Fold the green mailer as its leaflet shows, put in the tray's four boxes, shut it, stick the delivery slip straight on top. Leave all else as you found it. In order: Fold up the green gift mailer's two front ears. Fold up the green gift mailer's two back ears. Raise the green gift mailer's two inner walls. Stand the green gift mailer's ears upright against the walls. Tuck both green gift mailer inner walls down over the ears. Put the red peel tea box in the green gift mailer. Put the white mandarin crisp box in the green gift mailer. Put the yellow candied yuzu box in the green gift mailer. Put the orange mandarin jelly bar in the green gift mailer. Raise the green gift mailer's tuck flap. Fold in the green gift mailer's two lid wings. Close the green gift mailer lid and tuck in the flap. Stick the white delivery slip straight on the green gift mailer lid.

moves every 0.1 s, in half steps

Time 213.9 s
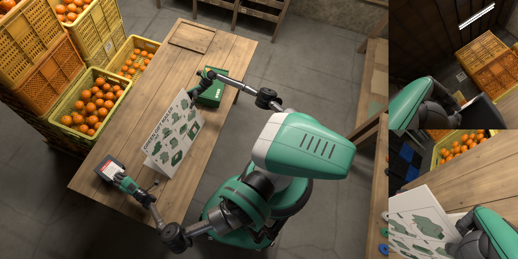C562 R496809453481536409421549536000t515538624i521551625m505551625r488550622l473551609e597774443 L404830354427547550538588474002t515463625i521445626m504446626r488448621l473447609e486774273

Lt500495500m500500499
Lt500498500i500502500m500502499l500501500
Lt501494498i500504499m500504498l500504500
L503492499t501491496i499507497m500506498r500501500
L509480495t501488496i499507497
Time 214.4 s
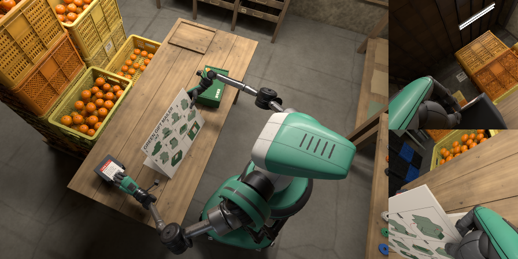C562 R496809453481536409421549536000t515538624i521551625m505551624r488550622l473551609e597774443 L404829354427547550538589474000t515460624i521447625m504446626r487448622l473451609e486774273

L516470490
L522464486i500507498m501506498r500501499
L521456488
L518452489m500504498
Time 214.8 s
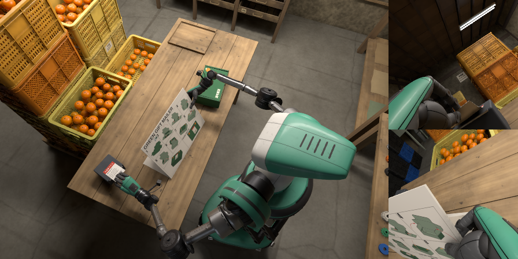C562 R496809453481536409421549536000t515538624i521551625m505551624r488550622l473551609e596774442 L409821352427547550539588474000t515459624i521448626m504448626r488449621l473451609e487769266

L516444490
L516436490
L517428492
L519426493500500500500
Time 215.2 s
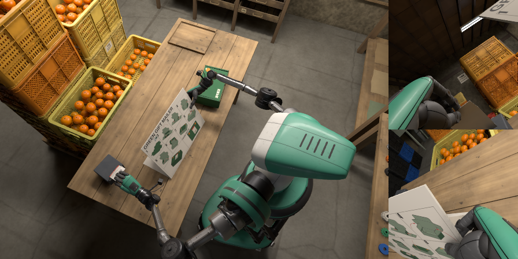C562 R496809453481536409421549536000t515538624i521551625m505551624r488550622l473551609e597774443 L412807349427547549539588474000t515459624i521448626m504448626r488449621l473451609e489761258

L524428504500496500500
L535430525500490500500
L541428540502486501500
L544428544502484501500
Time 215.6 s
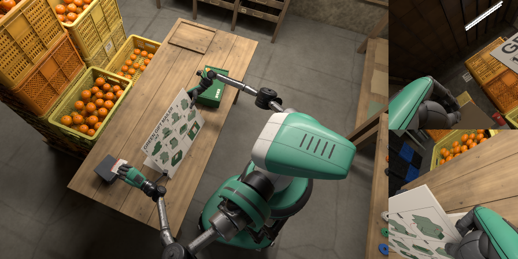C562 R496809453481536409421549536000t515538624i521551625m505551624r488550622l473551609e597774443 L420792354423547544541588477000t515459624i521448626m504448626r488449621l473451609e490755254

L546428545500484500500
L545430547500484500500
L545428547499484502500e480504530
L545428547499484502500
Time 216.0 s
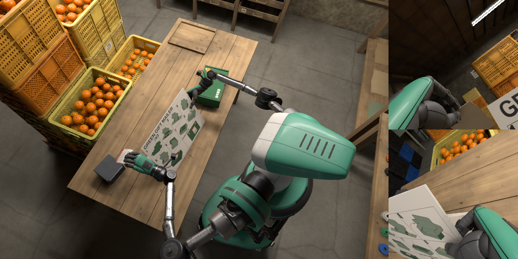C562 R496809453481536409421549536000t515538624i521551625m505551624r488550622l473551609e597774443 L429777363418547534543588482000t515459624i521448626m504448626r488449621l473451609e488756258

R495502487 L545428547500484500500
R484502467 L544430544500484500500
R476502447 L544428544500482500500
R473502439 L544428544500482500500
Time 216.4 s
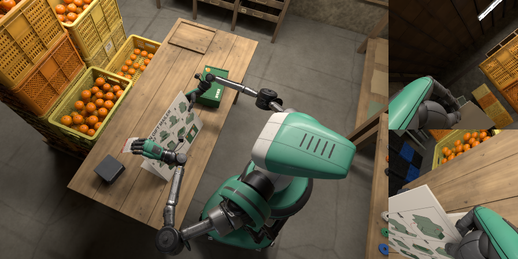C562 R493809446481537409421549537000t515538624i521551625m505551624r488550622l473551609e597775442 L439762372415548523546588488000t515459624i521448626m504448626r488449621l473451609e482759269

R473502439 L543428546499484502500
R472502441 L541428545501484503500e477502590
R474500442 L533444535502486501500
R474500440 L519472517
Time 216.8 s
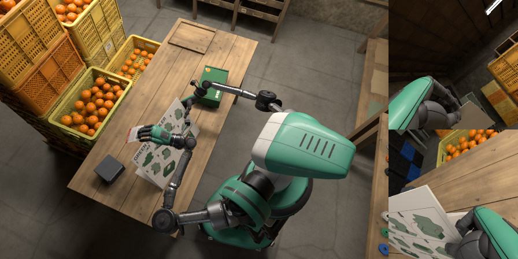C562 R487809435481537409421550537000t515538624i521551625m505551624r488550622l473551609e597777441 L447750379413547515547588493000t515459624i521448626m504448626r488449621l473451609e477760287

R473500439
R473500439
R474500440r501493496l499500500e488502492
R475500443e487500494
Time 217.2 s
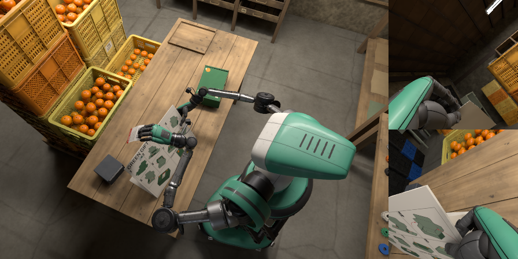C562 R482810423481537409421550536000t515538624i521551625m505551624r487550622l473551609e595779439 L447749379413547515546588493000t515459624i521448626m504448626r488449621l473451609e477760288

R475500445e484500491
R475500445e483504490
R480500456t500510497i500496499m500498499r501497499e486502492
R490500478t501500500i500499500m500499500r500500501
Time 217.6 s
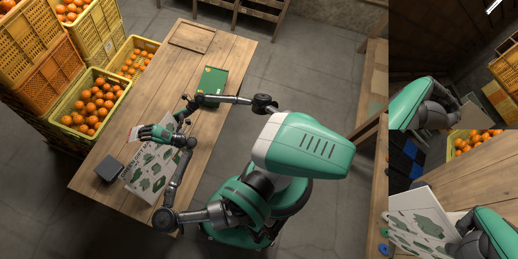C562 R478810413481537409421550537000t515537625i521551626m505551624r487550622l472551609e592779437 L447749379413547515546588493000t515459624i521448626m504448626r488449621l473451609e477760288

Rt500499500i500501500m500501500r500501500l500501500
Rt500499500i500502500m500502500r500502499l500502500
Rt500499500i500503500m500503500r500503499l500503500
Lt499491497i499507497
